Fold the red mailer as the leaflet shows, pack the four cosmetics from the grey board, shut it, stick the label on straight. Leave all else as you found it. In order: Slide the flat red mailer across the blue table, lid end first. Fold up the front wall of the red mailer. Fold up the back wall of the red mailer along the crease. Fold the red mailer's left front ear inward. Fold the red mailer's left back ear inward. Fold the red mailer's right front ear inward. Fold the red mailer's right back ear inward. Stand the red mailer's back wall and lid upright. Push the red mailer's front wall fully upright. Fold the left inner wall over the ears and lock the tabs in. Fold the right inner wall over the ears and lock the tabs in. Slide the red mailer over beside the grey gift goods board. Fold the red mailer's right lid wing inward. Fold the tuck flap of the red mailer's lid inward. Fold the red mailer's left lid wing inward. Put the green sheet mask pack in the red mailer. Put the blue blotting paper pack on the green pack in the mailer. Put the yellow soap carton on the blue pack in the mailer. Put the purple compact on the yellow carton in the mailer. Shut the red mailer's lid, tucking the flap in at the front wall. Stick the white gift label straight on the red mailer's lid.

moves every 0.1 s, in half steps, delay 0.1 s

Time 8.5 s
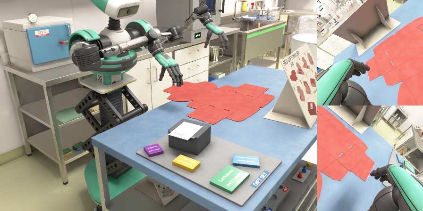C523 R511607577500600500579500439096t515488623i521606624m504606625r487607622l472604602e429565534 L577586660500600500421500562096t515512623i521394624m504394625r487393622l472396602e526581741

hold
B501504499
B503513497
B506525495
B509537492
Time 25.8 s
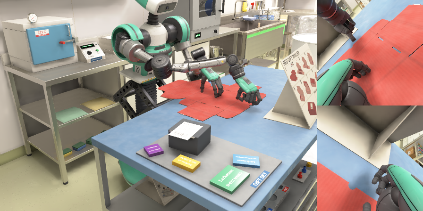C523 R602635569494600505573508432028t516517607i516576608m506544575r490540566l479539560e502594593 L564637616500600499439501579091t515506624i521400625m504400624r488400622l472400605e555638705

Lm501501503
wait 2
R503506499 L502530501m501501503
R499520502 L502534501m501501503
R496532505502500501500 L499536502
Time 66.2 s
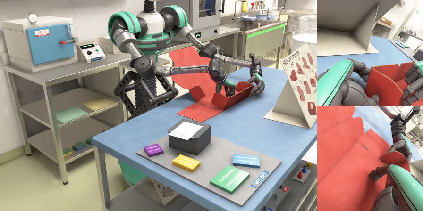C523 R577638589502600500571499571090t515494624i524599626m506599625r490540566l479539559e483594594 L611632606426547452446500584031t515472623i523425625m506425624r490460564l479460558e576607709

L480502486499474502500t500510503i501499501m500497502
L488502483499476502500t500508502i500501500m500498501r500499501l500500501
Rt500502501m499505501 L494502484500476500500t501491498m500504499r500500497l501500497
Rt500505501i500498501m500498501r500500499 L498504486500476500500t502484495i499506498m500506498l501500497
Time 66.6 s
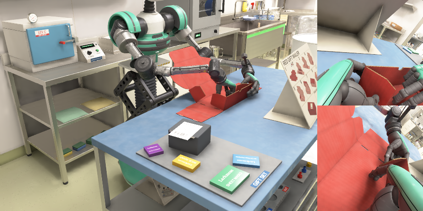C523 R578638590502600500571499571090t515495625i524599626m506600625r490540566l479539559e483594594 L607631603435547441433500574034t515475624i524425626m506427625r490460565l479461559e571613717

Rt500510502i500495501m500493501r500500497l500501498 L503504488500480500500t503476492i499510498m500510497r500500497l501499497
R496534498t500517502i499492501m500490500l501500497 L507504490500484500500t503474489i499515496m499513495r500500497l500500498
Rm500491501r500500497 L506502492500488500500t501489496i499510498m499508497l500500498
Rt500516503m500492501r500500497l501500497 L505502494500490500500t499496499i499512497m499510497r500500497l500500498
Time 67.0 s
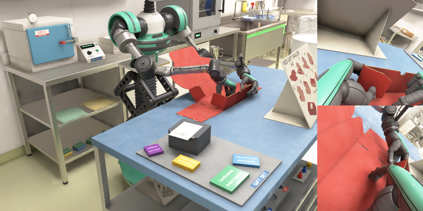C523 R578638590502600500571499571089t515494625i524597626m506599624r490540564l479539558e483594594 L606632601445547431422500563004t517454618i523433624m506435623r490460561l479460555e568616720

Rt500515502i500496501m500493501r500500497 L507502494500490500500t499499501i499510498m500508498l500499498
Rt500511501i500497500m500495501r500500497l500500498 L508502493500492500500t500496500i500510498m500509498r500499498l500499498
Rt500510501i500498500r500500497l500500498 L508504493500494500500t500492498i500509498r500499498
Rt500509501m500496501l500500498 L506504492500498500500l500499498
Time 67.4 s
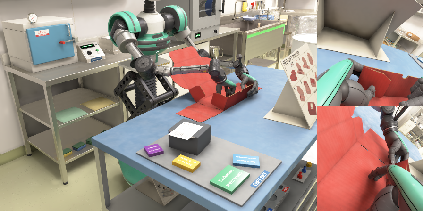C523 R578638590501600500571499570089t515494625i524596626m506599624r490540561l479539555e484594594 L607632600450547428418500557002t516455619i522437624m506439623r490460558l479460553e567617721

Rt500508501i500499500m500497501r500501498l500501498 L504504495500504500500t499491497i499509497m500507497r499499499
Rt500507501i500500501m500498501l500501499 L503504499500508500500t499493498i499507498m500505498
Rt500506501i500501500m500499501r499502500l500501500 L502504501502514501500t500498499i500503499m500502499r500499500l500500501
Rt500505501r499501502l500501502 L505504504502520501500t500501500i500501500m500501500r501501501l500501501
